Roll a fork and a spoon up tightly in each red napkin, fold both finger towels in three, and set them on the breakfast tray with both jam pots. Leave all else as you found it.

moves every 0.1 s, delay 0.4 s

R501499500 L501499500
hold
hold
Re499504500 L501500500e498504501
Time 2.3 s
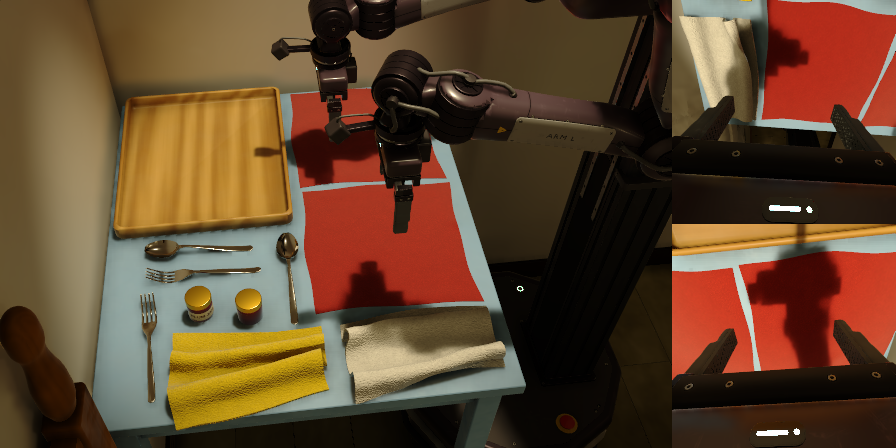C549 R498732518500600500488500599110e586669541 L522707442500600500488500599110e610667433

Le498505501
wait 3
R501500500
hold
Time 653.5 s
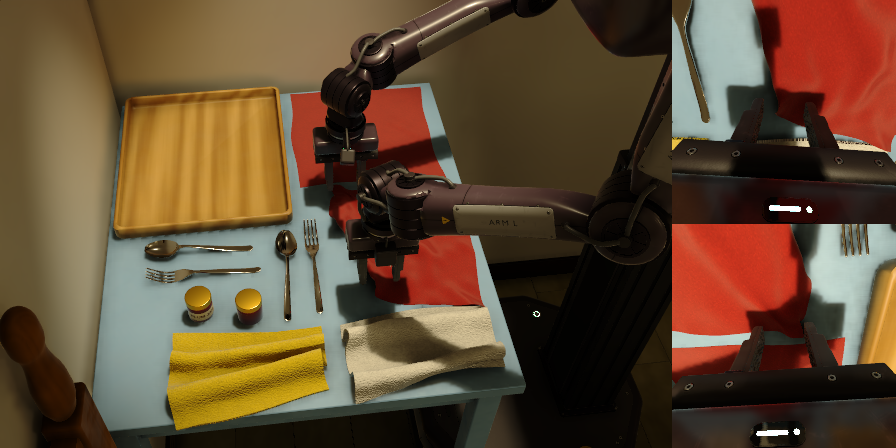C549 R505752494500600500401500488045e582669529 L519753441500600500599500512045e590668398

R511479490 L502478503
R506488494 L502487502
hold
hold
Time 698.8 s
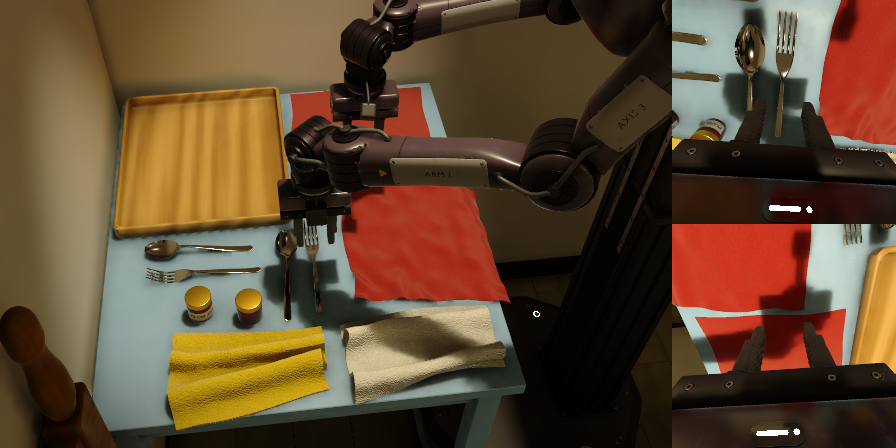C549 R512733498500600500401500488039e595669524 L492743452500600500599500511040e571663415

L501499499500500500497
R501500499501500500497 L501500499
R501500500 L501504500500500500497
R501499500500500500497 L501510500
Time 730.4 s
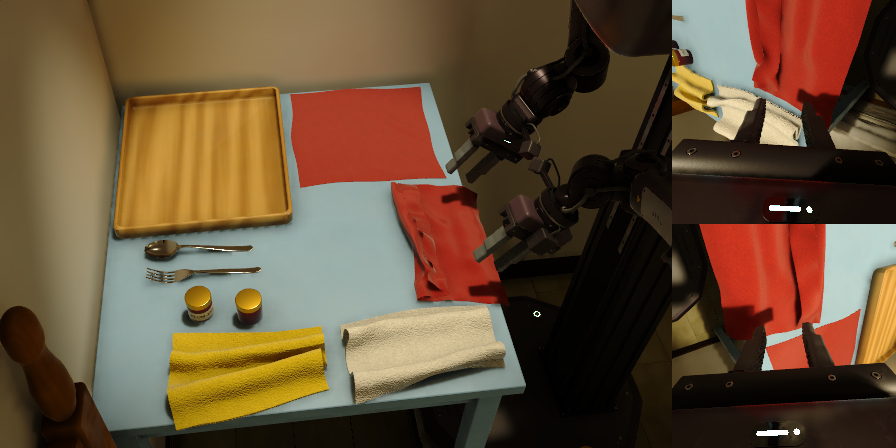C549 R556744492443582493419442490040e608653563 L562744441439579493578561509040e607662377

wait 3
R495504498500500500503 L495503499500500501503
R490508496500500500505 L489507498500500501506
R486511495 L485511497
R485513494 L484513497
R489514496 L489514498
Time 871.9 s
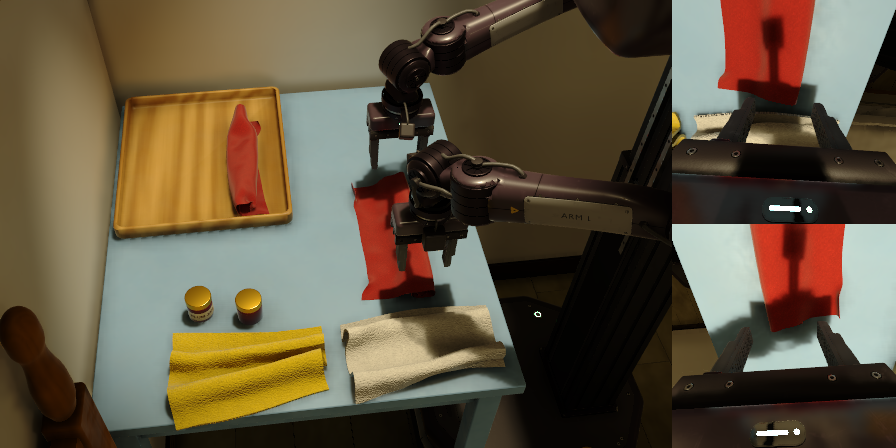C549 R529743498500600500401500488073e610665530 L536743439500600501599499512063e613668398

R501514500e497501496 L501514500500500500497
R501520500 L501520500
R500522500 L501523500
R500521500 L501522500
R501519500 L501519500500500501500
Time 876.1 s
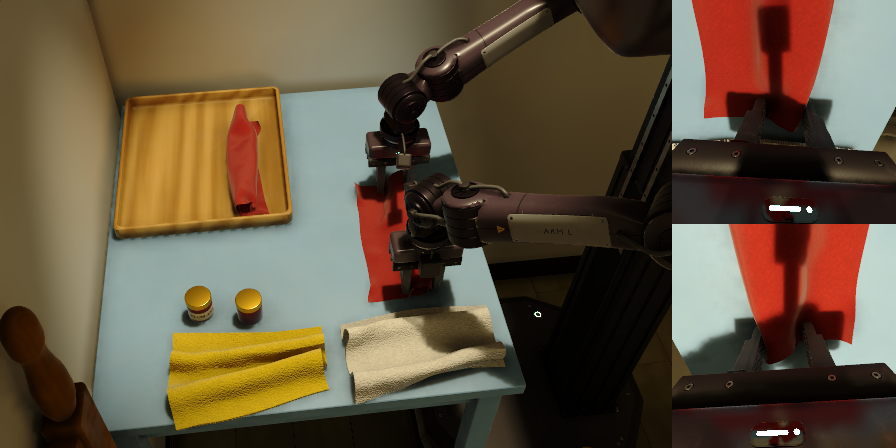C549 R528760498499600499401499489041e605667528 L536760440500600501599500512040e605668395

R502501500500500500500 L502501500500500500497
hold
L502501499500500499497
hold
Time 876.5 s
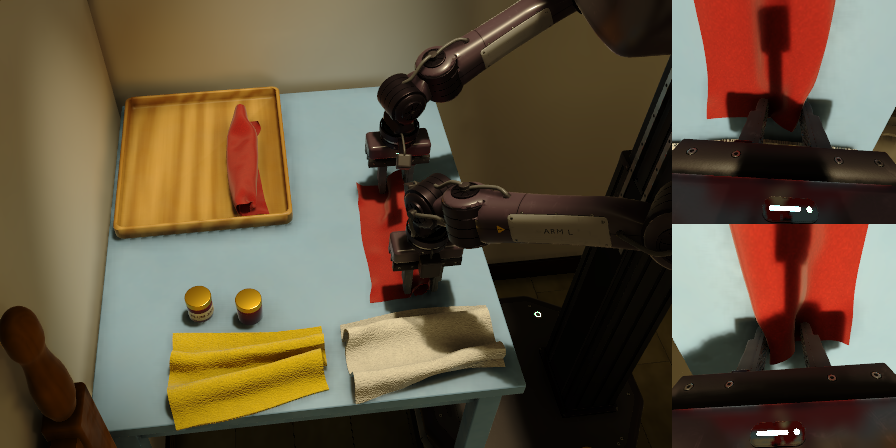C549 R528760498500600500401500488035e605667529 L536760440500600501599500512034e605668396

hold
hold
hold
hold
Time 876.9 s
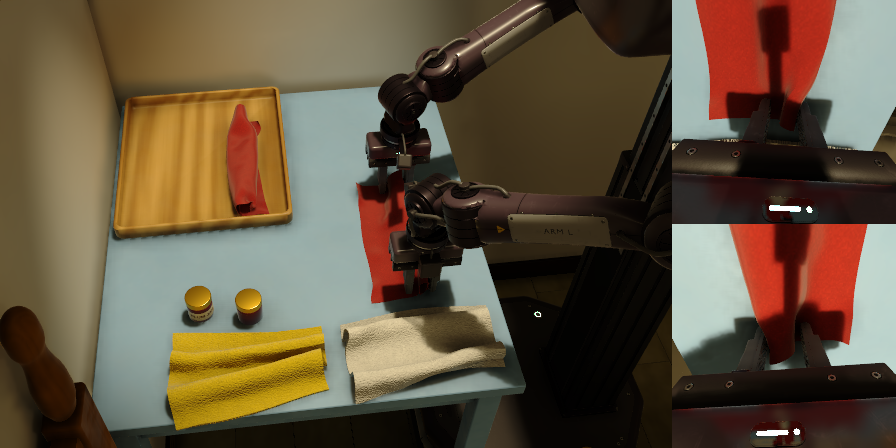C549 R528760498499600500401499488035e605667529 L536760440500600501599500512029e605668396

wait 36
R502501501500500499497 L502501500500500500497
hold
hold
R502501500500500500497 L502501499499500500497
hold
R502501500500500499497 L502501499500500499497
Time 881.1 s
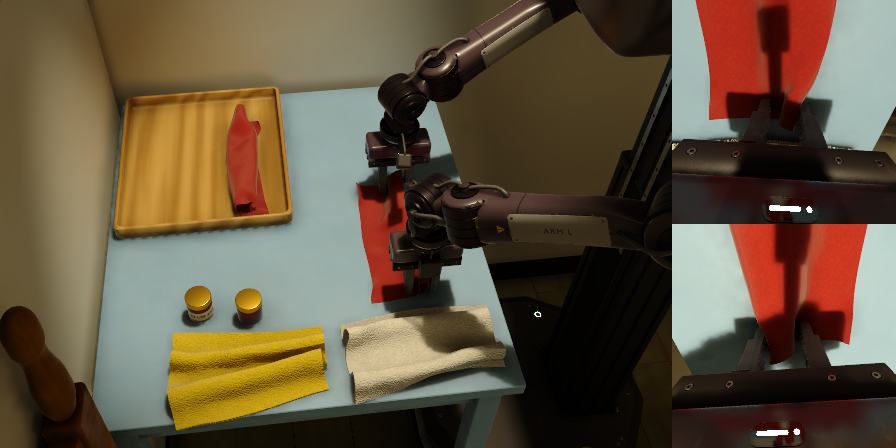C549 R528760498500600500401500488035e605667529 L536760440500600501599500512029e605668396

hold
R501501500500500500497
hold
hold
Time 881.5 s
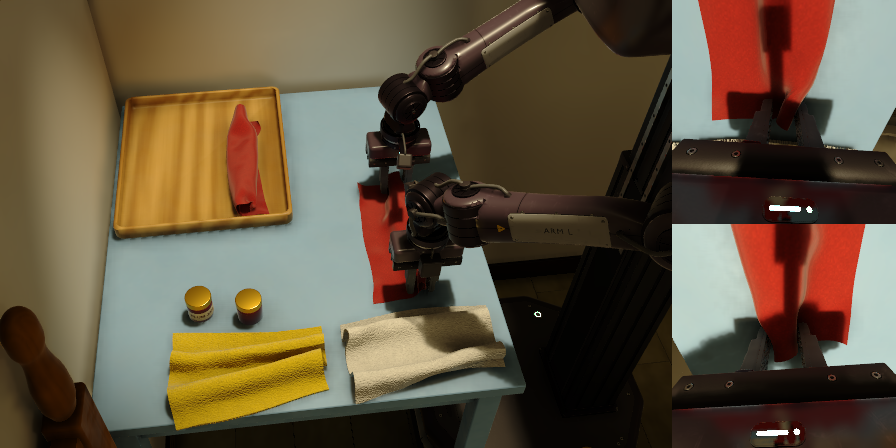C549 R528760498499600500401499488028e605667529 L536760440499600500599501512022e605668395

hold
hold
hold
hold
hold
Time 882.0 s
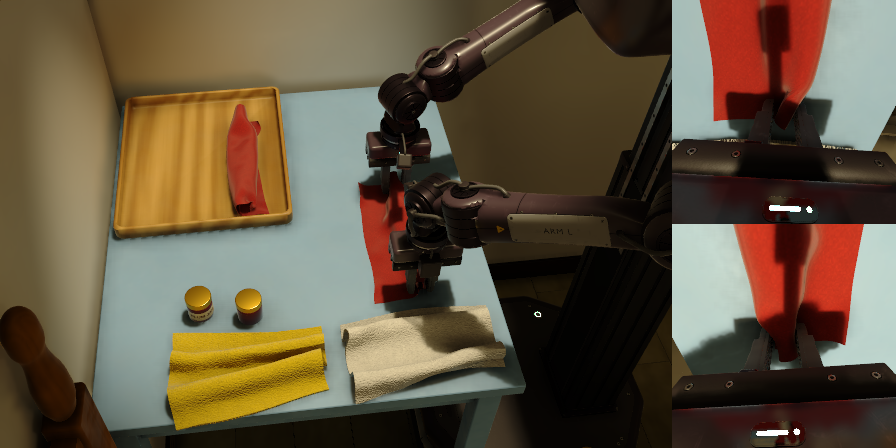C549 R528760498499600500401499488025e605667529 L536760440500600501599500512022e605668396

hold
hold
R502501501500500499497 L502501500500500500497
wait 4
L502501499500500499497
R502501500500500500497
L502502499499500500497
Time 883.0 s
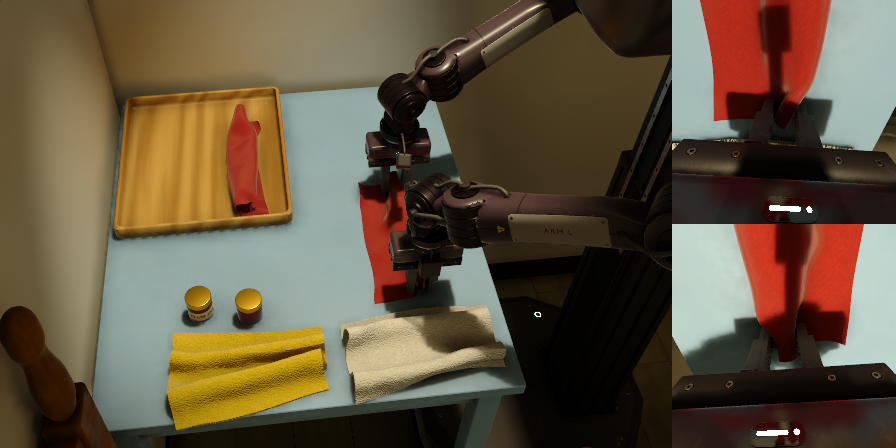C549 R528760498500600499401500488025e605667528 L536760440500600501599500512021e605668395

R502501501500500500497
L502502499500500500497
R501501501501500499497
R500501499500500500497 L500499500500500500497
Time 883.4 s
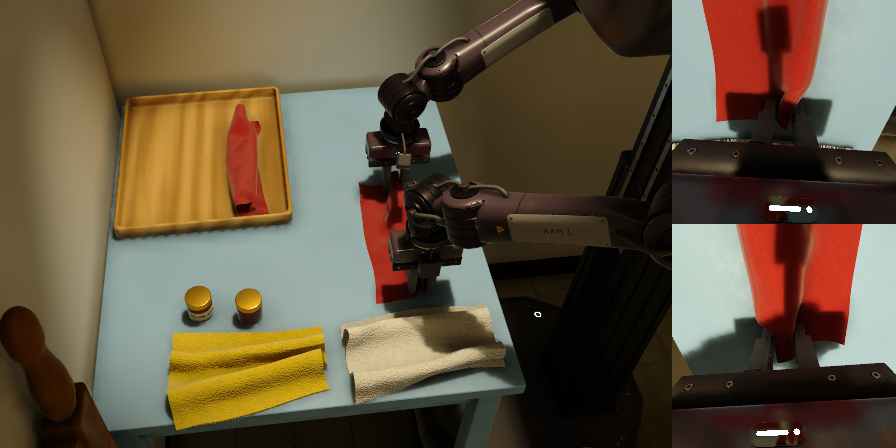C549 R528760498499600499401499489021e605667528 L536760440500600501599500512015e605668396

R501500499500500500497
L500500500500500500497
R501500500500500500497
L501499500500500500497
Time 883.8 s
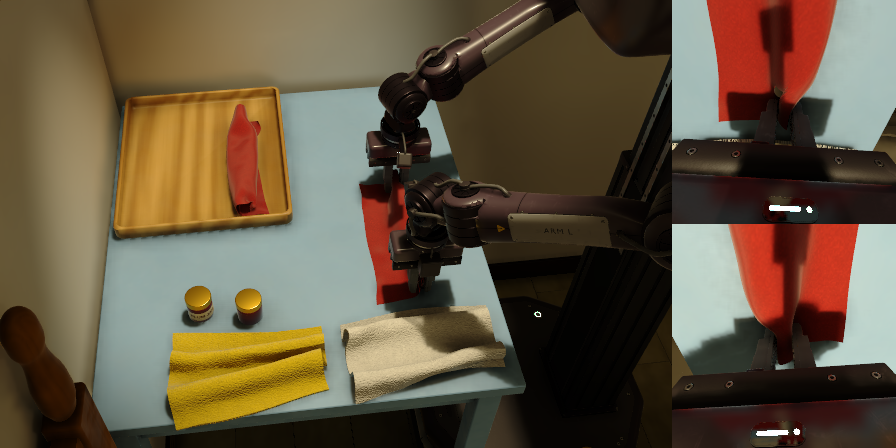C549 R529760498499600499401499489015e605667529 L536759440499600501599501512012e605668395

R501500501500500500497
hold
R501500500500500500497
hold
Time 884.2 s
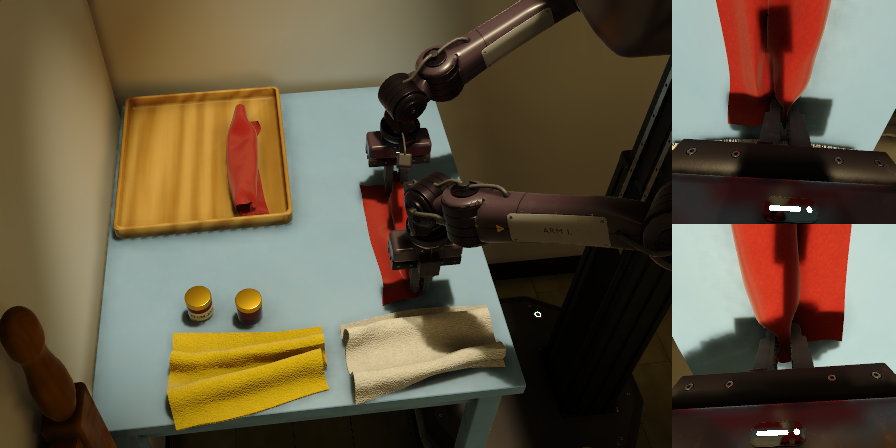C549 R528760498499600499401499489013e605667529 L536759440499600501599501512004e605668395

R501499501 L501498500500500500506
R501496501 L501496501
R501493500500500500497 L500493501
R501491499 L500490501
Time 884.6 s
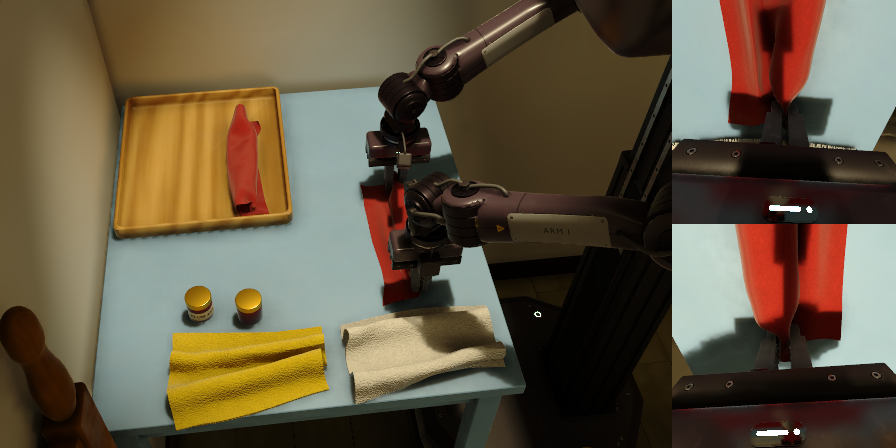C549 R528759498499600499401499489011e605667529 L536759440499600501599501512004e605668395

R501489499500500500497 L500489501
R501488500 L501488500
R500488500 L500488500
R500488500 L499488500
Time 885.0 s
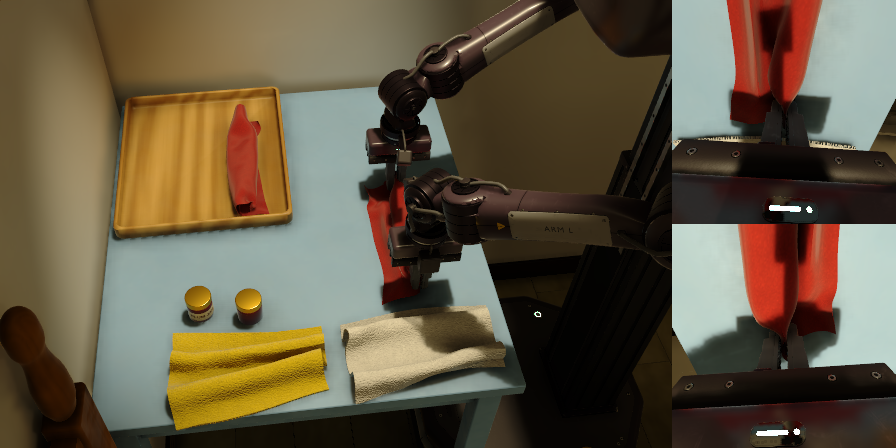C549 R528757498499600499401499489006e606667529 L535757440499600501599501512004e606668395

R500488500 L499488500
R500488500500500500506 L500488500
R500489500 L500489500
R499489500 L499489499
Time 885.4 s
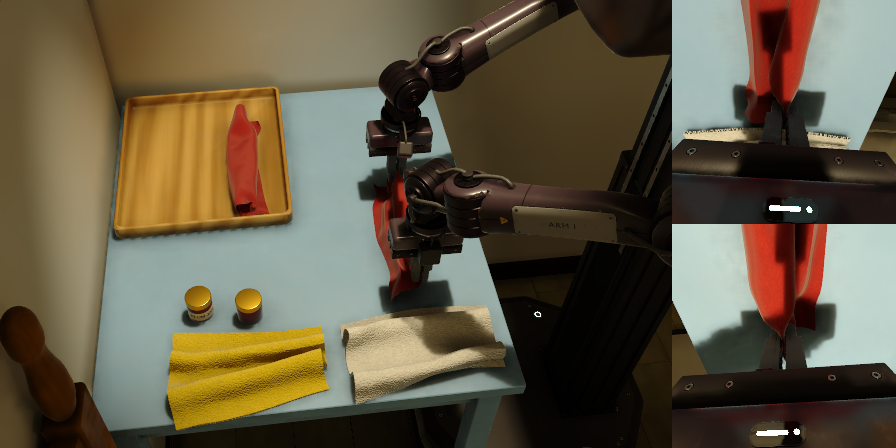C549 R528752498499600499401499489004e608666529 L535752440499600501599501512004e608668396

R499490500 L499490500
R499492500 L499492500
R500495500
hold
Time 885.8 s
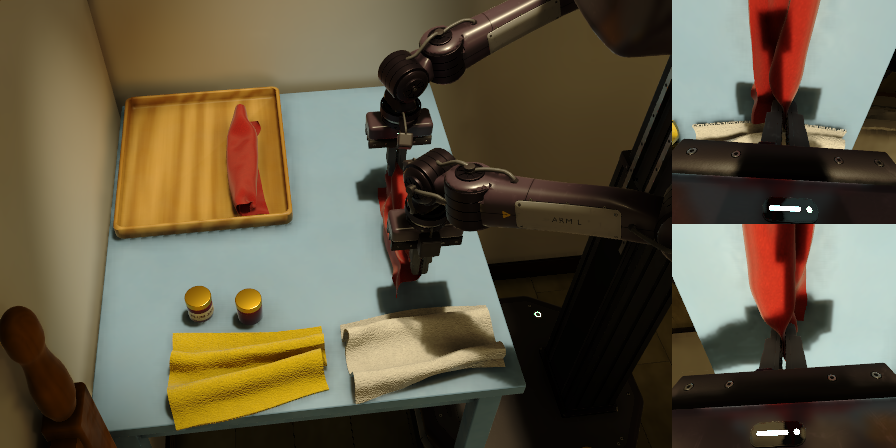C549 R528748498499600499401499489004e609666529 L535747440499600501599501512004e609668397

hold
L501499500
hold
hold
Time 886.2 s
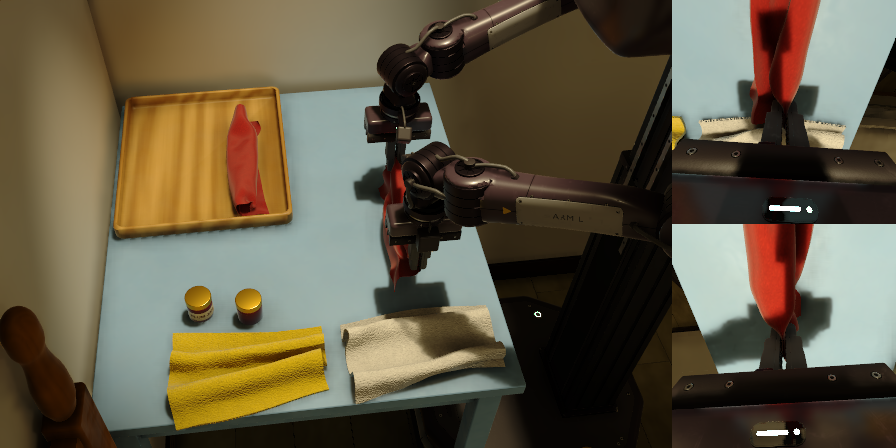C549 R527745498499600499401499489004e609666529 L534745440499600501599500512004e610668398

hold
hold
hold
R499496499 L499496500
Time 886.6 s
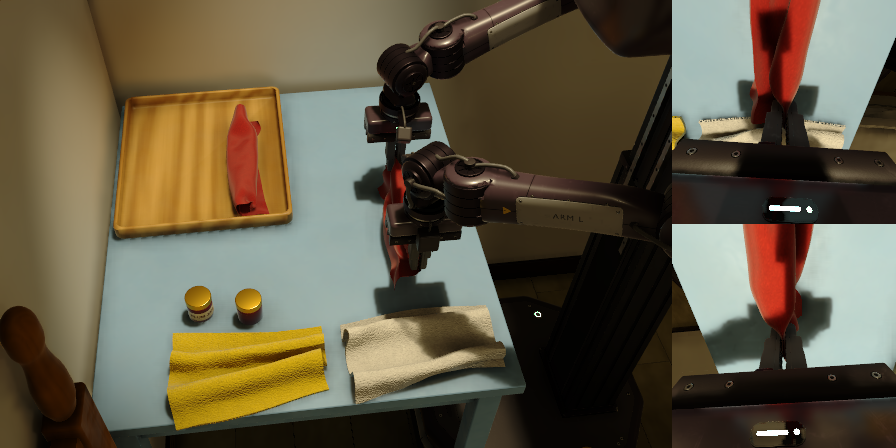C549 R527745498499600499401499489004e609666529 L534744440499600501599501512004e610668398

R498492499 L497492500
R496488499 L496489499
R495486500 L495487499499500500500
R495487499501499499500 L496488499
R496490499 L497490499
R498494500 L499495499
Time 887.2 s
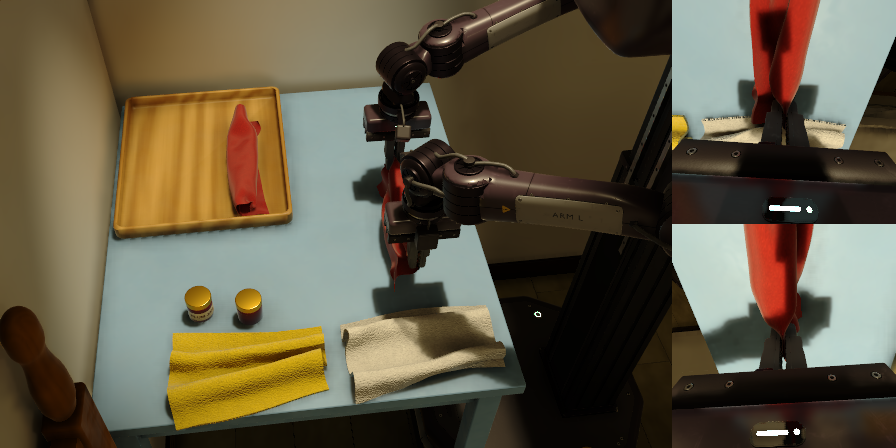C549 R527743498499600499401499489004e609666529 L533743440499600501599501512004e610668398

L500498500
hold
hold
hold
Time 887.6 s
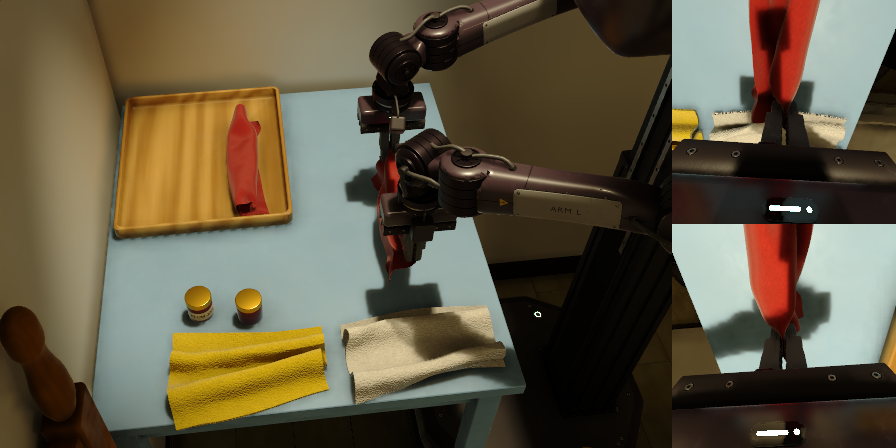C549 R524739497500600500401500488004e607666528 L531739440499600500599501512004e610668400

hold
hold
hold
B501499500
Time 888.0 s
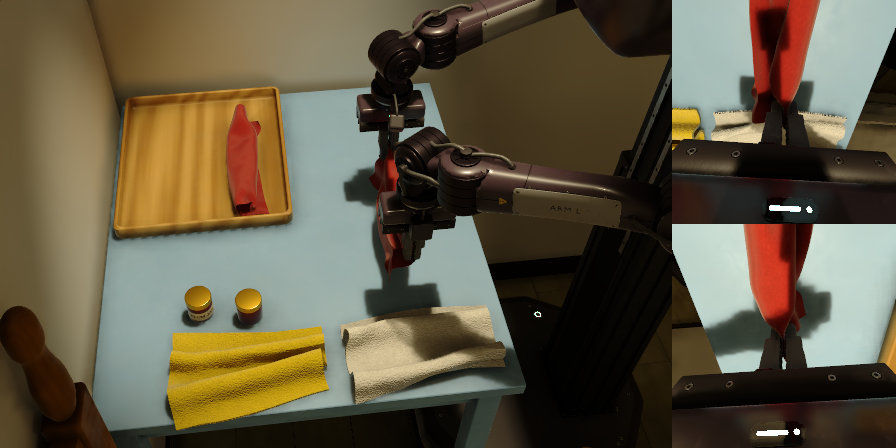C549 R524738497500600500401500488004e607666528 L531738440499600500599501512004e610668401

B501498500
B501498500
B501498500
B502497500
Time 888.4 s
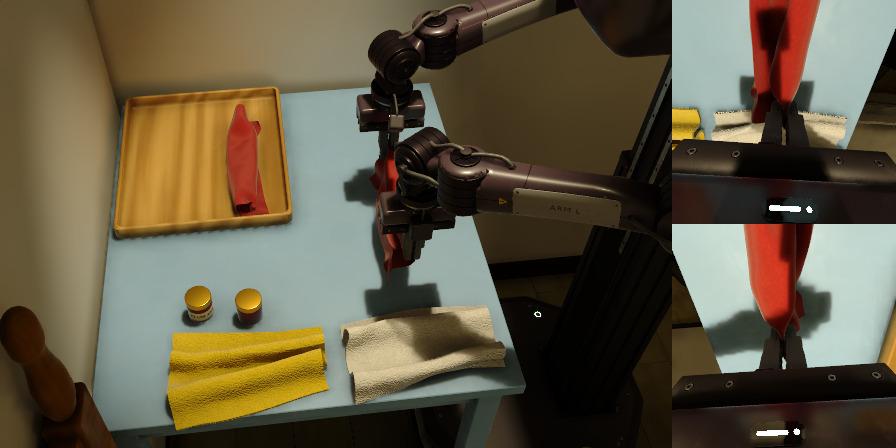C549 R524738497500600500401500488004e607666528 L531738440499600500599501512004e610668401

B502497500
B502497500
B502497500
B502496500
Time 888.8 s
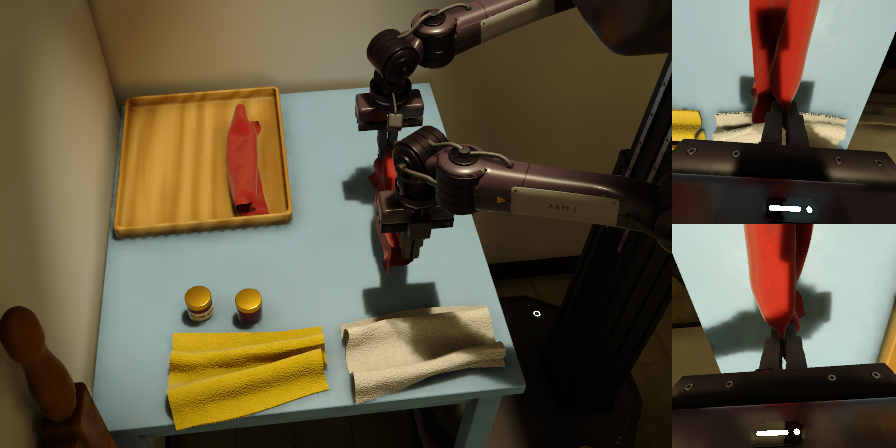C549 R523738498500600500401500488004e607666529 L530738441499600500599501512004e609668401

B502496500
B502496500
B502496500
B502496500
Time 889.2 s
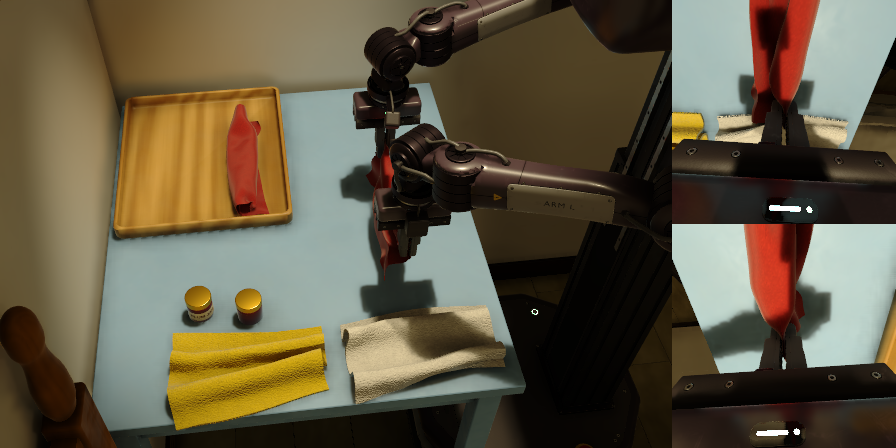C549 R522738499500600500401500488004e606666530 L529738442499600500599501512004e608668403

B503495500
B503495500
B503495500
B502496500
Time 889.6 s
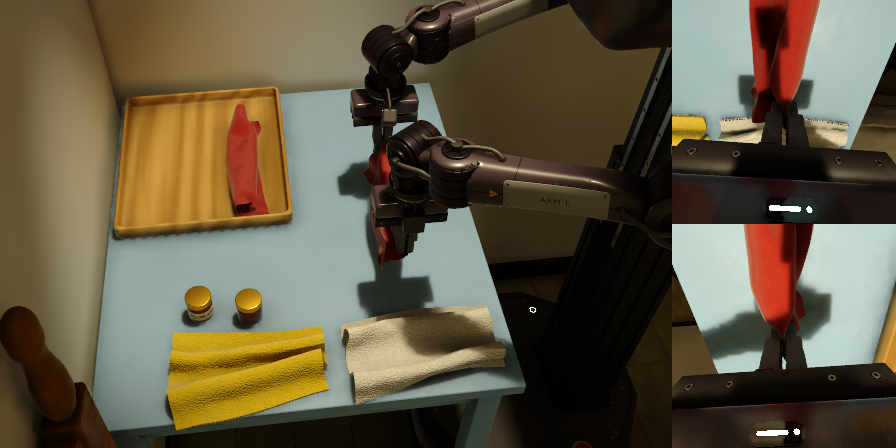C549 R521738501500600500401500488004e605666532 L528738444499600500599501512004e607668404

B502496500
B503495500
B503495500
B503496500
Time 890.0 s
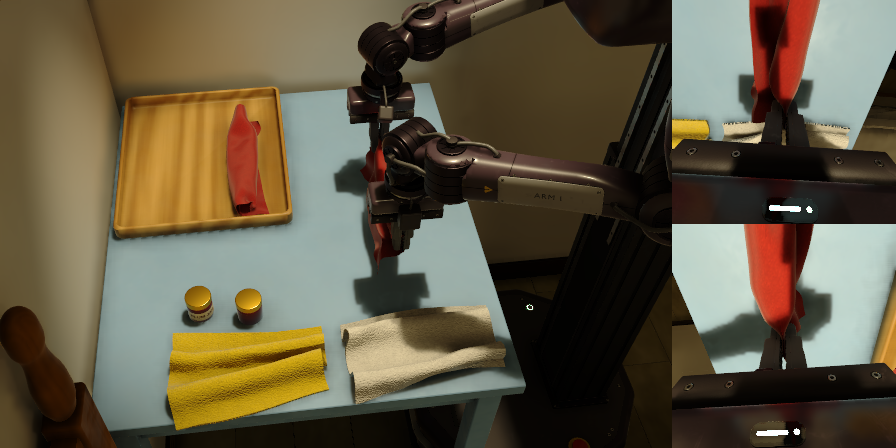C549 R520738503500600500401500488004e603666533 L527738446499600500599501512004e605668406

B502496500
B502495500
B502496500
L501499500 B503496500
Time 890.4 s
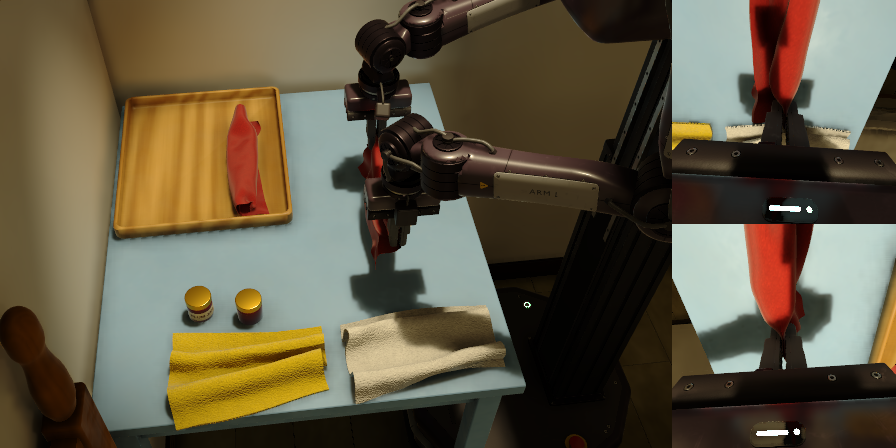C549 R519738505500600500401500488004e602666535 L525738447499600500599501512004e604668408

B502496500
B502497500
B502497500
B502497500
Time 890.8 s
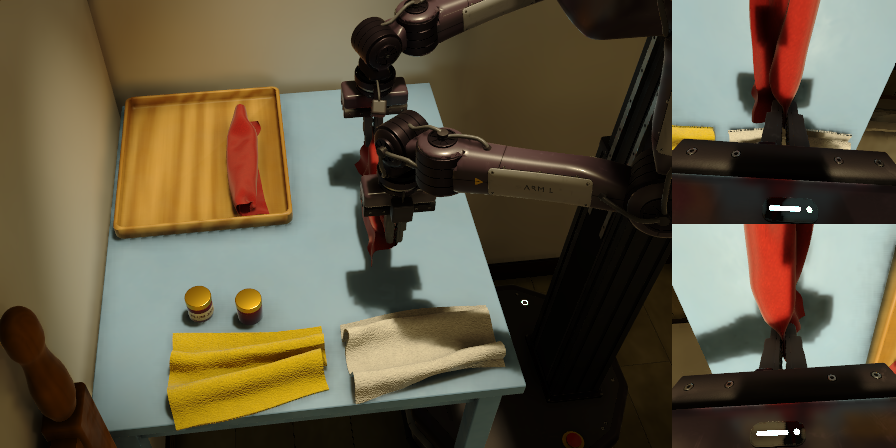C549 R517738507500600500401500488004e601666537 L524738449499600500599501512004e603668410

B501497500
B501498500
B501498500
hold
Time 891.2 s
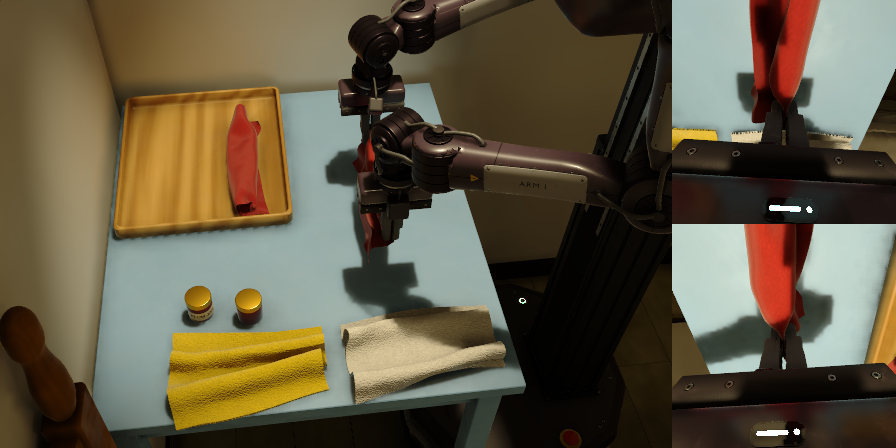C549 R516738508500600500401500488004e600666538 L523738451499600500599501512004e602668411

B501499500
hold
hold
hold
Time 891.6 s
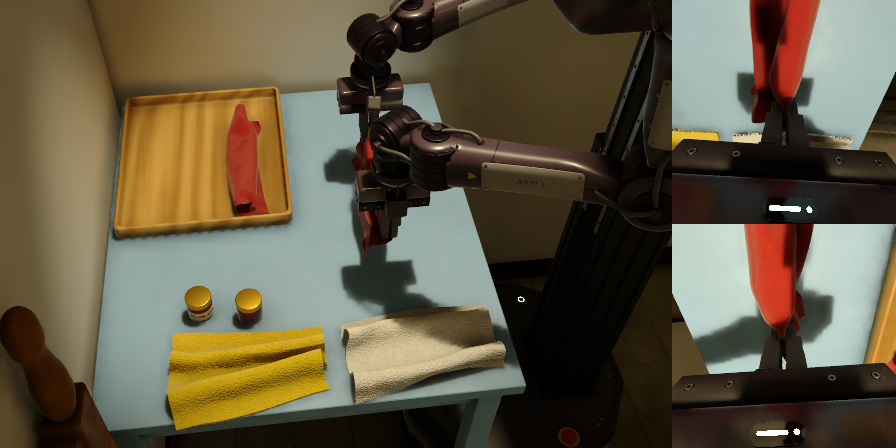C549 R515738509500600500401500488004e599666539 L522738451499600500599501512004e601668412

B500499500
B501498500
B501497500
B502497500
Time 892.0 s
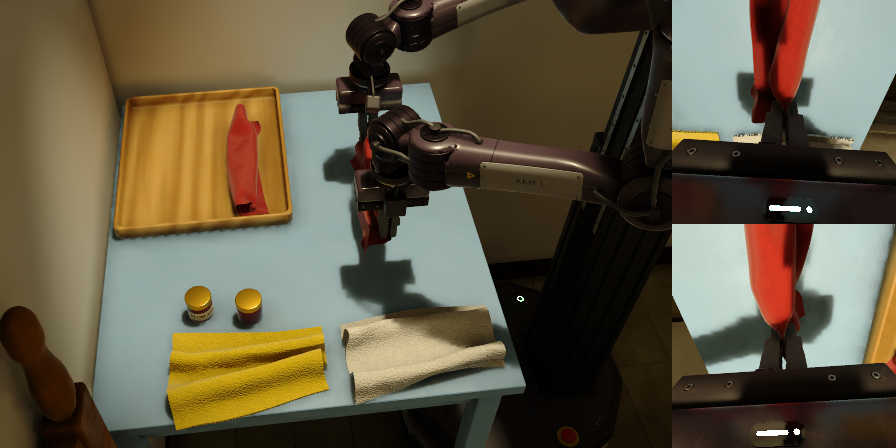C549 R515738509500600500401500488004e599666540 L522738452499600500599501512004e601668412

B502497500
B502496500
B502496500
B503496500
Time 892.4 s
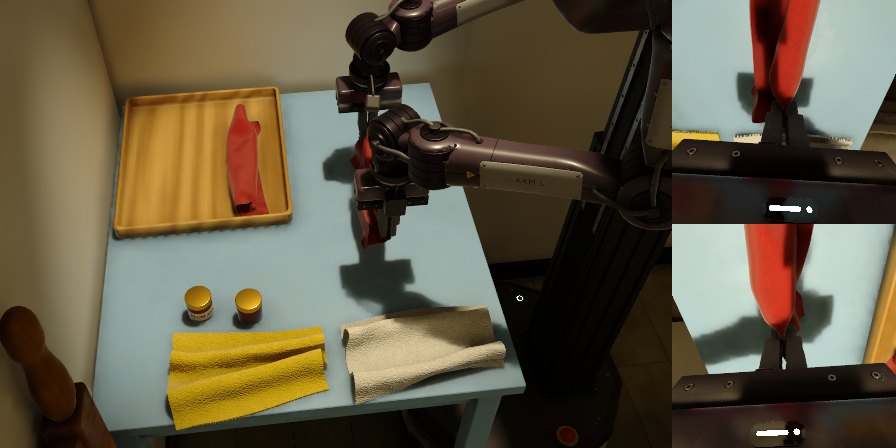C549 R515738510500600500401500488004e598666540 L522738452499600500599501512004e600668413

B503496500
B502496500
B502496500
B502497500
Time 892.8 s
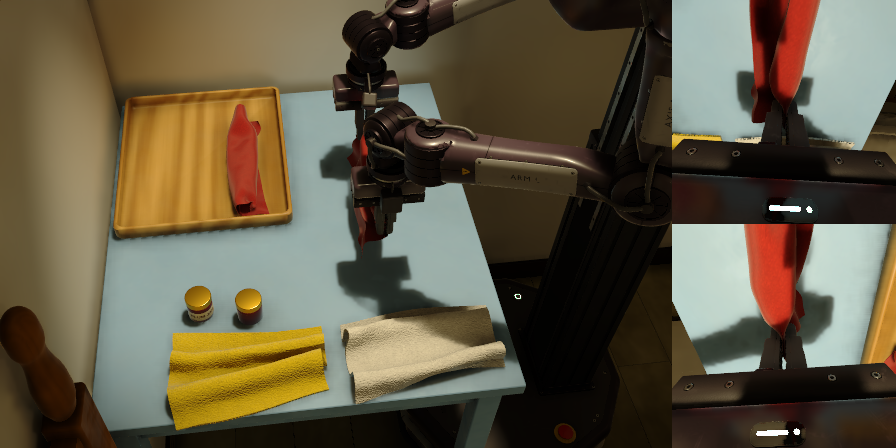C549 R514738511500600500401500488004e597666542 L521738454499600500599501512004e599668415

B501498500
hold
B501499500
B509498500
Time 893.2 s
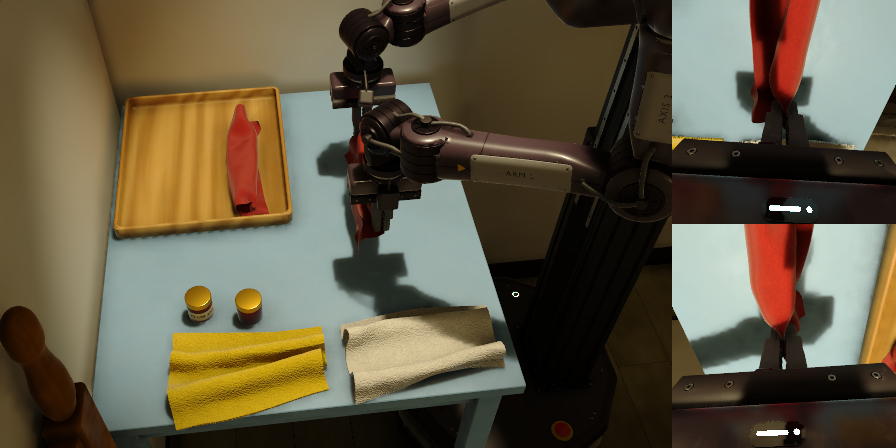C549 R512738513500600500401500488004e596666543 L519738455500600500599500512004e598668416

B521495500
B533493500
B541491499
B543490499
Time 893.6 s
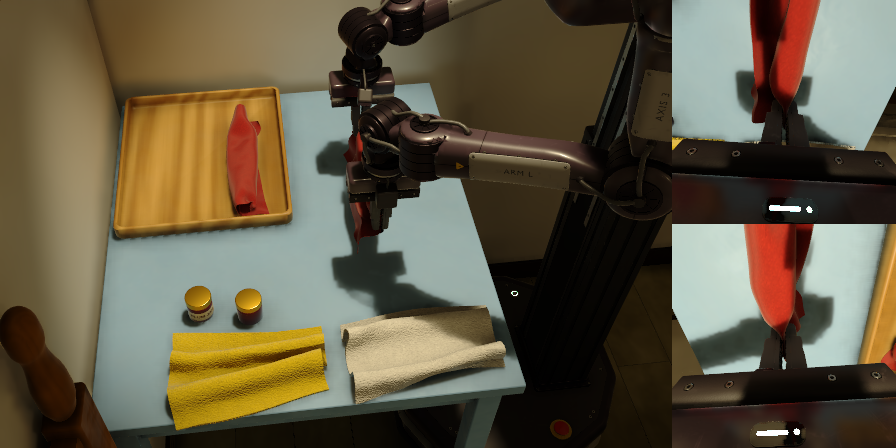C549 R512738514500600500401500488004e595666544 L519738456499600500599501512004e598668417

B539491500
B529494500
B516497500
hold
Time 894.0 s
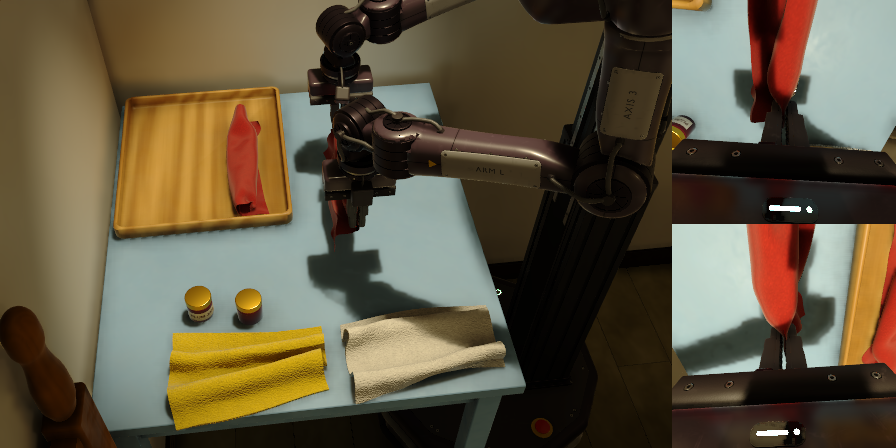C549 R499738515500600500401500488004e582666545 L506738457499600500599501512004e584669418

hold
hold
hold
R496501500
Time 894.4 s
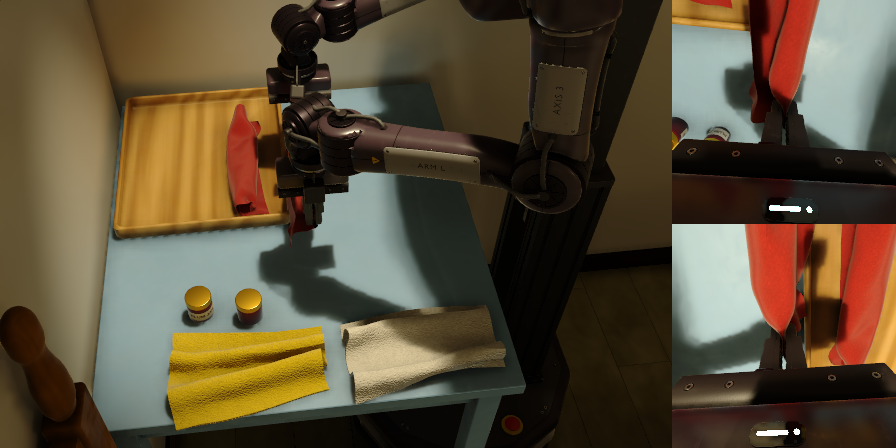C549 R484738517501600500401501488004e570666547 L491738459500600500599500512004e571668419

hold
hold
hold
hold
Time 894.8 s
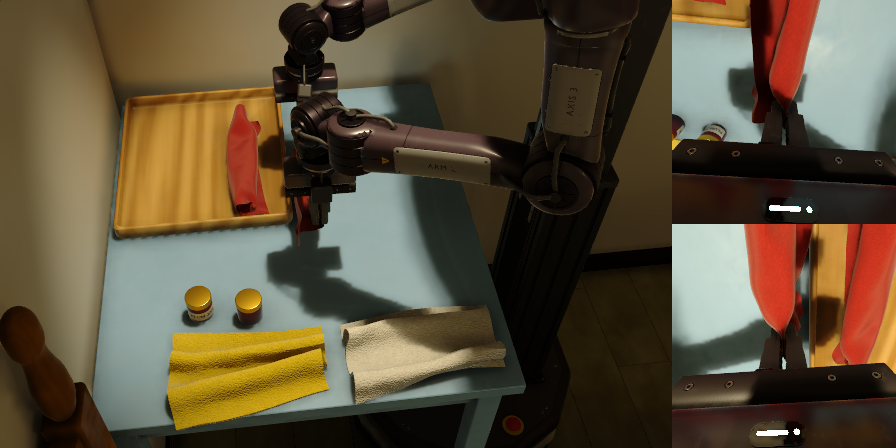C549 R487737516500600500401500488004e570666547 L493738459499600500599501512004e571668419

hold
hold
R501500506 L500500506501500500500
R502499513501500500500 L502499513502500500500
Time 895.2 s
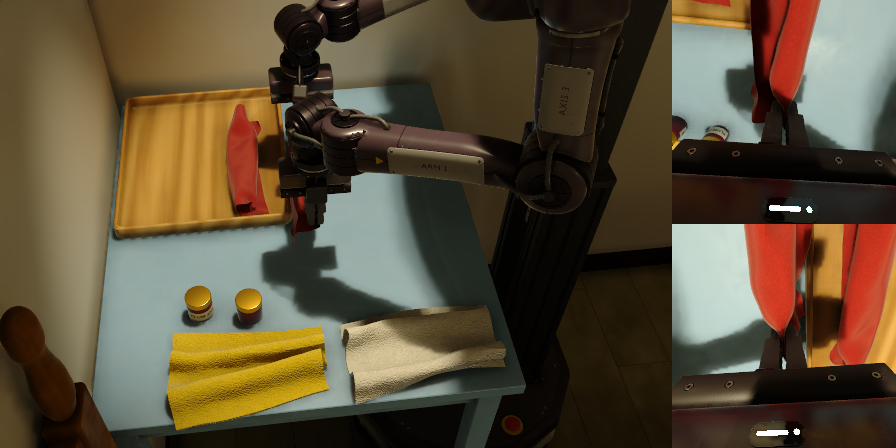C549 R486738516500600500401500488004e569666547 L492738459500600500599500512004e571668419

R504499520502500501500 L504499520503500500500
R505499525503500501500 L505499525504500501500
R504499527503500500500 L504499528505500501500
R502499527503500500500 L502499527505500500500
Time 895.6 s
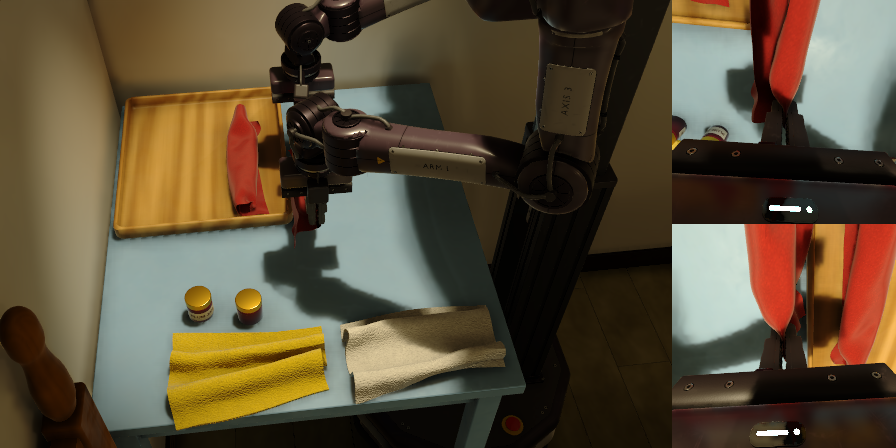C549 R486738516500600500401500488004e570666547 L492738459499600500599501512004e571669420

R499500527504500501500 L499500526505500500500
R498501526504500501500 L498501526505500501500
R498504525503500500500 L498504525505500501500
R499507524503500500500 L498507524505500501500
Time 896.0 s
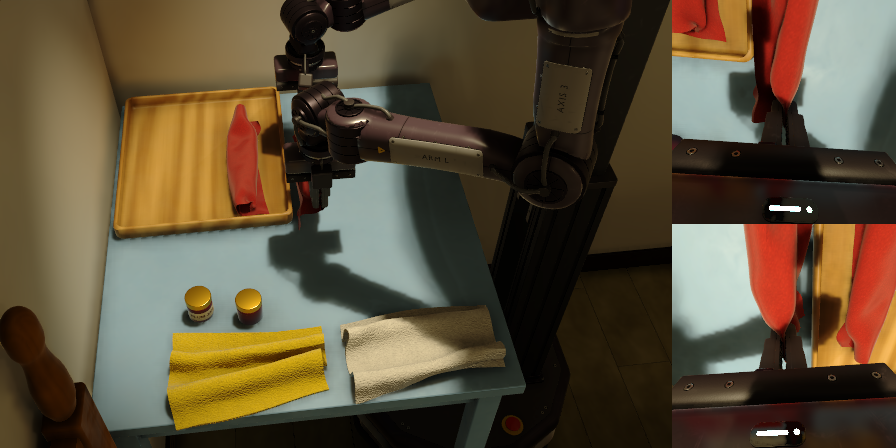C549 R487738527500600504401500488004e573665549 L494738470499600506599500512004e570669422

R499507519503500501500 L499507519504500501500
R499505514503500501500 L500505513
R500502507 L501502507502500500500
L501500502501500500500
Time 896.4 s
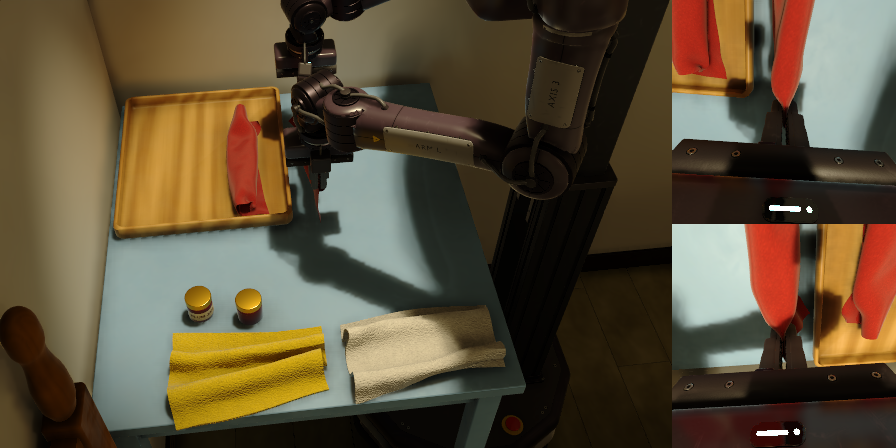C549 R486738538499600508401500488004e573664552 L493738480499599512599500511004e568669427

hold
hold
hold
hold
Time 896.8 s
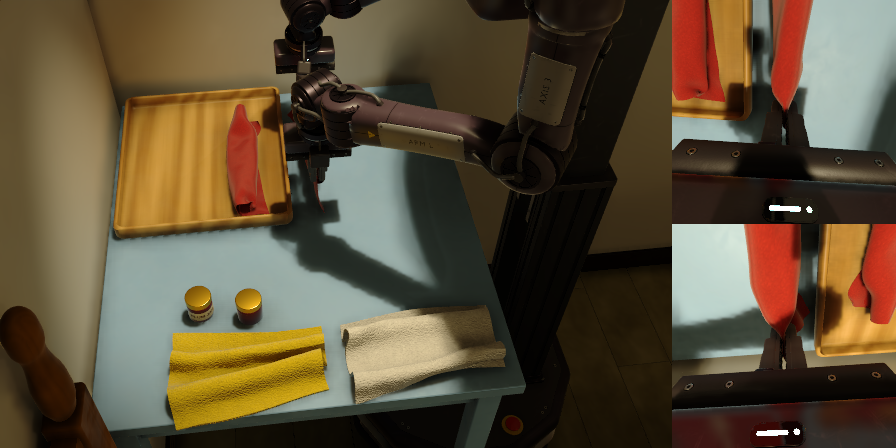C549 R485741545498599512401500488004e572664555 L492741488498599517599500511004e565669429

hold
hold
hold
hold
